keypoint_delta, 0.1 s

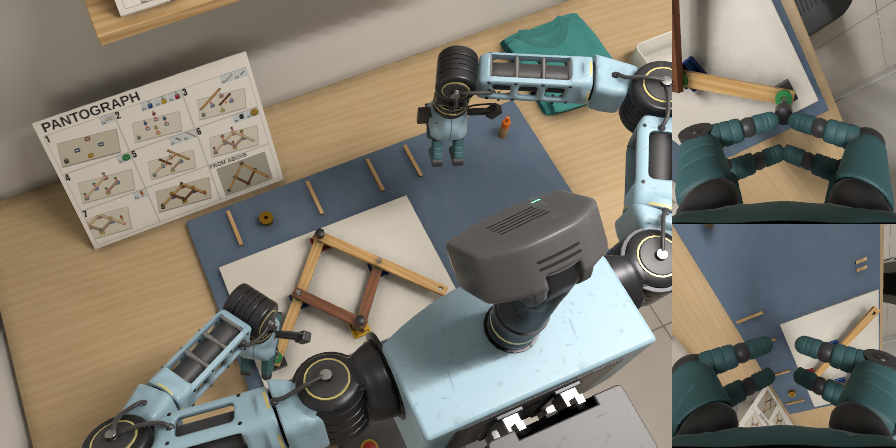R 183 1195 740, 0 100 0, 5 0 -100, 18, tips 19 -17 109, 19 17 109, -19 17 109, -19 -17 109. L -145 1335 393, 0 100 0, -13 0 -99, 7, tips 19 11 109, 19 -12 109, -19 -6 107, -19 6 107. Base. Camera 2242, -1 90 44, 100 1 0

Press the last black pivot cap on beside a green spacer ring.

R500500500501500496500500504t500500501i500500500m500500500r500500499 L501500501500501508498501493t500495497i500509493m500505496r500495496 B500500500
